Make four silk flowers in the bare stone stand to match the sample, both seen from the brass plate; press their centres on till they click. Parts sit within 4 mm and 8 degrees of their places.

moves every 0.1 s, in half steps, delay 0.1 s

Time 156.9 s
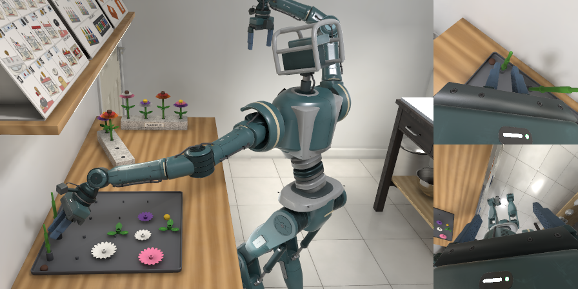C527 R551611708500600499575500566110e619582692 L383706494438570465450500587025e491655524

L488510492
hold
hold
L500500500498500501475
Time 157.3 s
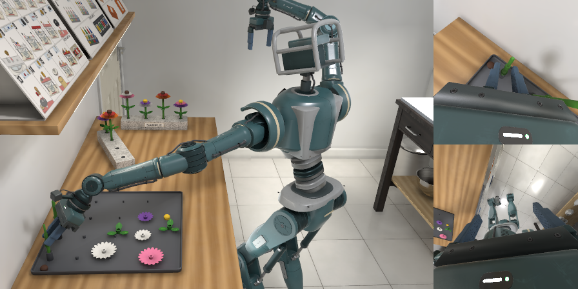C527 R551611708500600499575500566110e619582692 L380709492438570465450499587025e486655528

hold
L500500500500500500500
L500500500
hold
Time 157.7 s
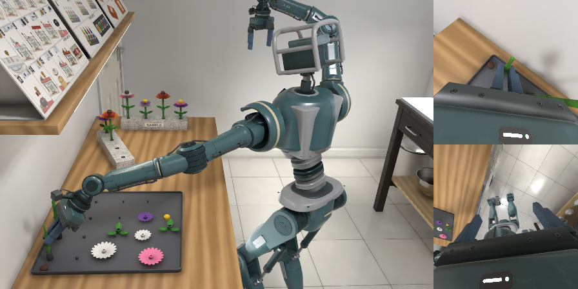C527 R551611708500600499575500566110e619582692 L380709492438570464451500587009e486655528

hold
L500496500
L500480500
L501460502
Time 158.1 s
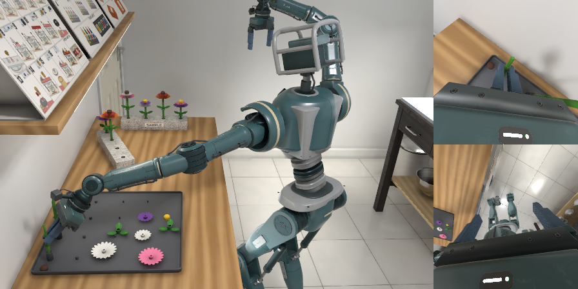C527 R551611708500600499575500566110e619582692 L380708492438570465451500587008e486655528

L502448504
L504448509500502500500e516508487
L513454531500506500500e530510474
L526460556500510500500
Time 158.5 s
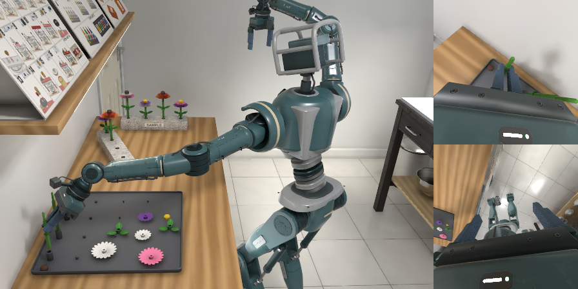C527 R551611708500600499575500566110e619582692 L381697494437570466452500588008e489655526

L534470577500514500500
L538478590500516500500
L536488600500518500500
L530492602500518500500e524506485
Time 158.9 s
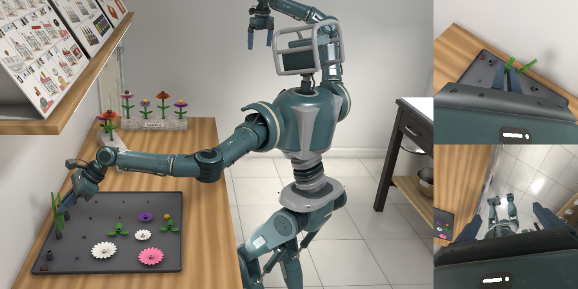C527 R551611708500600499575500566110e619583692 L388691511434569472461500592008e499655518

L524496603501518497500
L521498606501518497500
L517500608502518499500
L515500609500518500500
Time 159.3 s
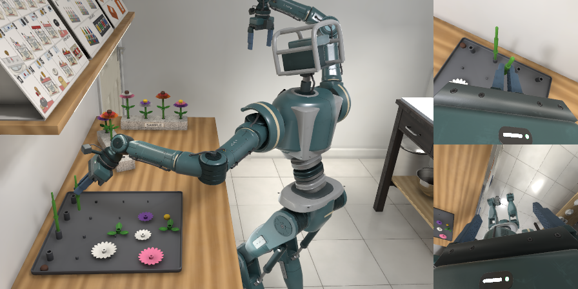C527 R551611708500600499575500566110e619583692 L394690533431570481473500596008e502656516

L515500607500520500500
L512500606502518499500e481502512
L511500604502518499500e473504518
L511498608500518500500
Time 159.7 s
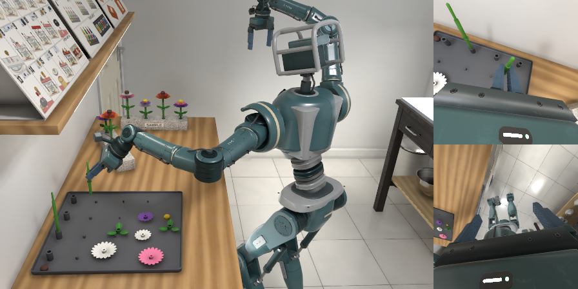C527 R551611708500600499575500566110e619583692 L397689556429569490486500599008e499655518

L510500606499518498500
L508500605500518500500
L508500607500518500500
L508500607500518500500
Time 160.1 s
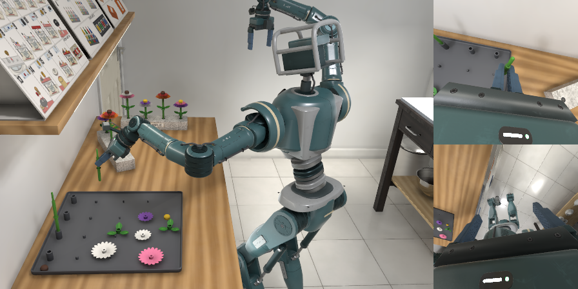C527 R551611708500600499575500566110e619582692 L399689578428569500500500600008e492654523

L508500607502518499500
L508500607502518499500
L508500607500518500500
L506502606500518500500
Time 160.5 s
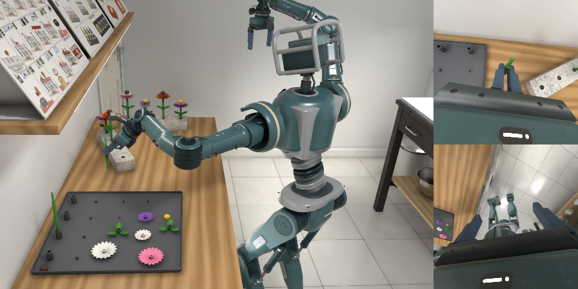C527 R551611708500600499575500566110e619582692 L401689601429570509513500599008e483653532

L506502606500518500500
L508502605500518500500
L508504605500518500500
L507506604501518502500e469494565
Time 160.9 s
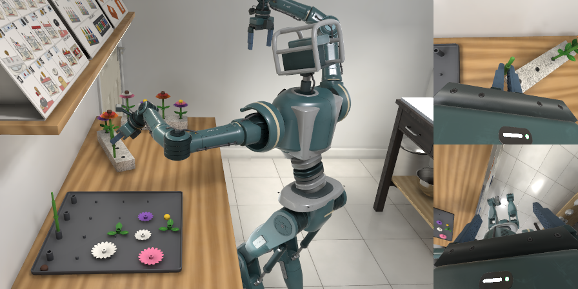C527 R551611708500600499575500566110e619582692 L403690624431570518526500597008e473652544

L506508606501518502500e471490571
L505508604500518500500
L504508602502518499500
L504512598502516499500
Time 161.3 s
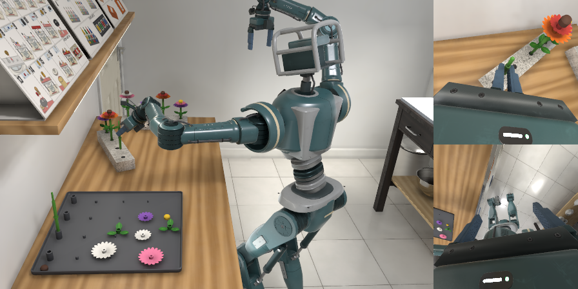C527 R551611708500600499575500566110e619583692 L404692647434570527538500592008e467651559

L502514577500512500500
L500512552500510500500
L500506526
hold
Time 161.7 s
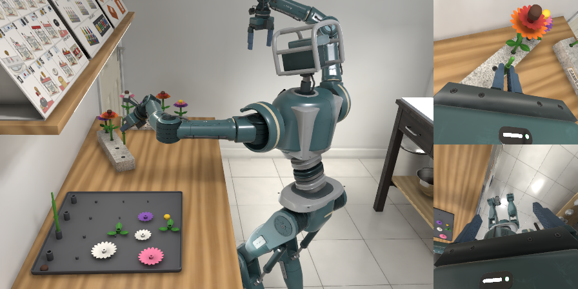C527 R551611708500600499575500566110e619583692 L404694662437570533546500589008e464651571

hold
hold
hold
L484500492
L467500484
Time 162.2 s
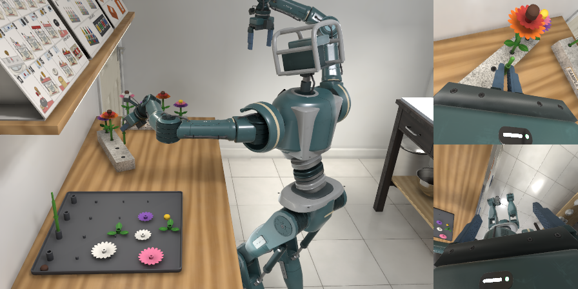C527 R551611708500600499575500566110e619583692 L404694662437570533546500589008e464651572

L463506479
L469510483
L481512491
L494514496
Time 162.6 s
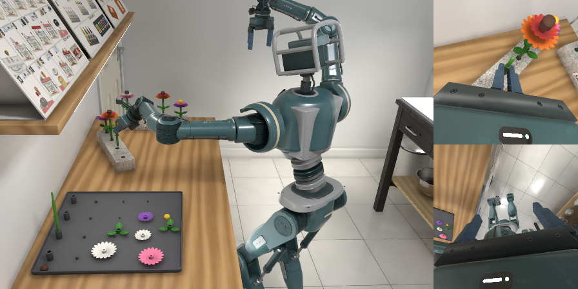C527 R551611708500600499575500566110e619583692 L397696658437570533546500589008e464652571

L500516500
L500520500
L500528500
L500536500
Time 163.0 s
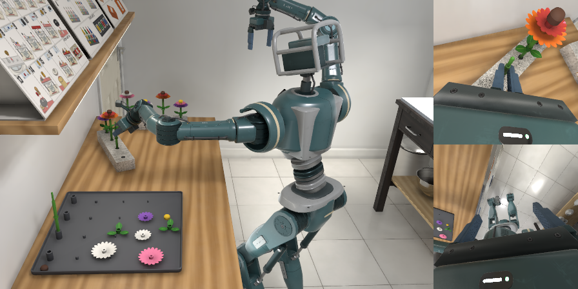C527 R551611708500600499575500566110e619583692 L397699658437570533546500589008e464653572

L500534500
L500528500
L500516500
hold
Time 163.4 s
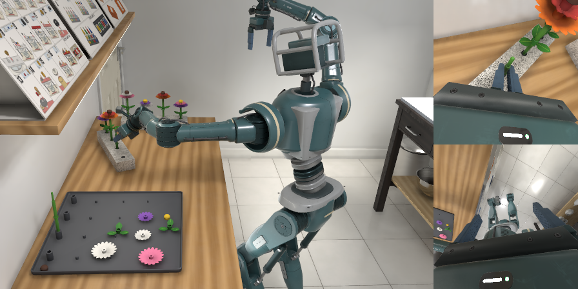C527 R551611708500600499575500566110e619583692 L397706658437570533546500589008e464656572

L500502500
hold
L500502500498500501517
hold
L500502500500500500500
hold
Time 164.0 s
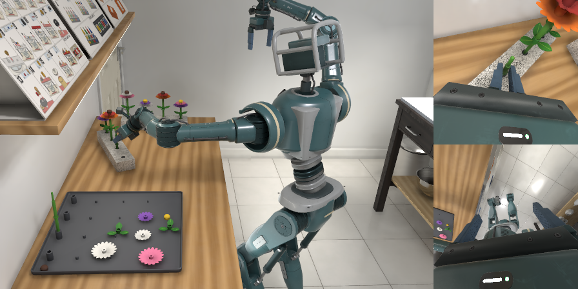C527 R551611708500600499575500566110e619583692 L397707658436570533546500589018e464656572

L502496499
L515486494
L528478484
L533478464499494498500e507484460
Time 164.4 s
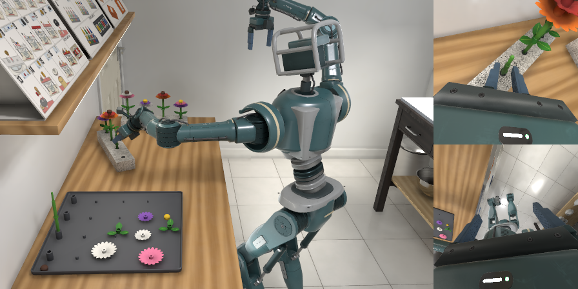C527 R551611708500600499575500566110e619583692 L398706658437570533546500589025e464656571

L533482445498486496500
L528492421498478494500
L524504403497472493500
L523508395497468493500
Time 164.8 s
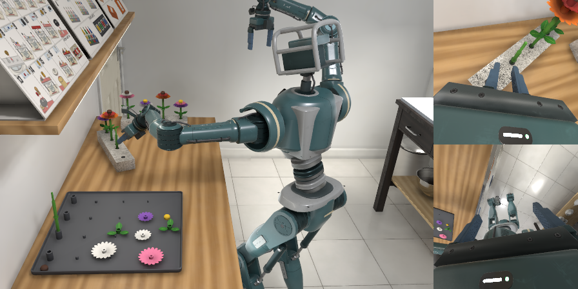C527 R551611708500600499575500566110e619582692 L405702646435571526538500593025e466653561

L524510392498468490500
L523510395498468490500
L523512395498468490500
L524512392499468492500
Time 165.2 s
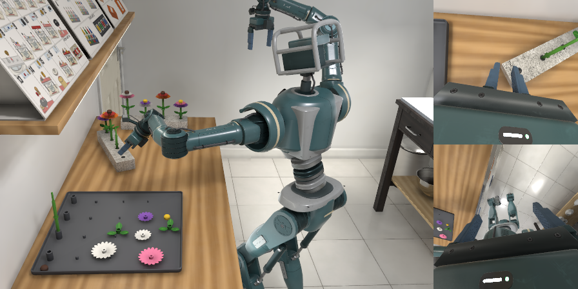C527 R551611708500600499575500566110e619582692 L410703623435576510516500599025e472653547

L524510392499468492500
L523510395501468491500
L523512395501468491500
L523510395501468491500e543500452
